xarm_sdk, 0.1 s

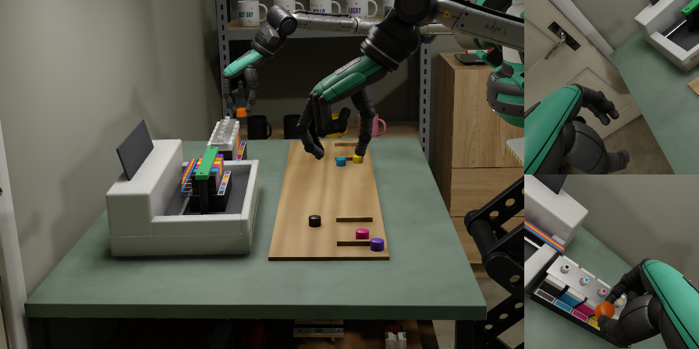R 658 -243 168, -1 1 -100, 100 5 -1, 9, tips 15 30 124, 15 62 125, 7 45 62, -10 43 56, -22 41 51. L 431 429 248, 0 0 -100, -100 0 0, 43, tips 15 -18 125, 24 -76 125, 6 -76 125, -10 -40 66, -21 -39 59. Base. Camera 433 1466 528, 10 -95 -29, -99 -9 -4
right.set_servo_cartesian([657.9, -242.9, 167.8, -179.4, -0.3, 92.6])
right.set_gripper_position(77)
right.move_thumb(15.0, 30.0, 124.1)
right.move_index(15.5, 62.1, 125.3)
right.move_middle(6.6, 45.2, 62.3)
right.move_ring(-10.1, 43.2, 56.0)
right.move_little(-21.8, 41.5, 51.4)
left.set_servo_cartesian([430.6, 429.5, 247.7, 179.8, 0.1, -89.9])
left.set_gripper_position(379)
left.move_thumb(14.8, -17.8, 124.6)
left.move_index(23.9, -75.6, 125.5)
left.move_middle(6.1, -75.6, 125.1)
left.move_ring(-10.1, -40.3, 65.9)
left.move_little(-21.5, -38.7, 59.2)
base.move(0.0, 0.0, 0.0)

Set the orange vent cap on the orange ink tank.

right.set_servo_cartesian([685.7, -288.1, 175.4, -179.7, -0.2, 92.6])
right.set_gripper_position(0)
right.move_thumb(16.3, 46.6, 119.0)
right.move_index(18.0, 46.2, 120.0)
right.move_middle(6.6, 44.4, 62.8)
right.move_ring(-10.2, 43.5, 55.7)
right.move_little(-21.1, 40.6, 52.2)
left.set_servo_cartesian([430.7, 429.6, 247.5, 179.8, 0.1, -89.9])
left.set_gripper_position(377)
left.move_thumb(14.9, -18.0, 124.6)
left.move_index(23.3, -75.2, 125.2)
left.move_middle(6.0, -76.3, 125.3)
left.move_ring(-10.1, -40.2, 65.9)
left.move_little(-21.2, -38.7, 59.3)
base.move(0.1, -0.1, 0.0)
